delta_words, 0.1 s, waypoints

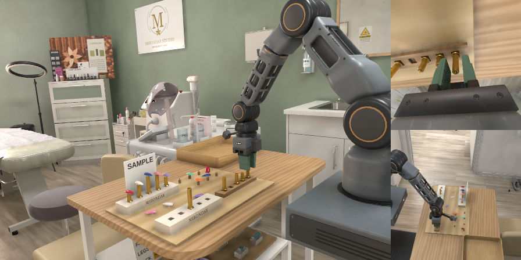R 162 325 987, 1 100 -1, 67 0 74, 25. Base. Camera 391, -1 19 98, 100 5 0

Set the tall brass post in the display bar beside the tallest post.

R right 0 tipaway 0 close 25 B500500500
